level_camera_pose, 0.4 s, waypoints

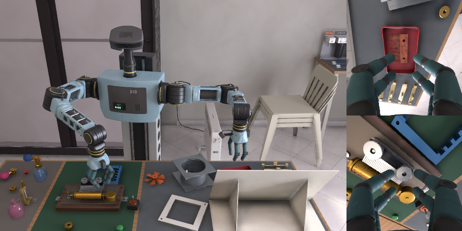R -300 851 1090, 0 100 0, 78 0 63, 33, tips 18 -24 131, 19 24 131, -19 23 131, -19 -23 131. L 288 813 1230, 0 100 0, -19 0 98, 31, tips 19 23 131, 19 -24 131, -19 -23 131, -19 23 131. Base. Camera 1733, 0 45 89, 100 0 0
R425713523500600500578500563033t500500500i500500500m500500500r500500500 L572703557500600500481500598031t500500500i500500500m500500500r500500500 B500500500

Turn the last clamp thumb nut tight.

R427713527500600500483500599032m500501500r500499501 Lr500499500
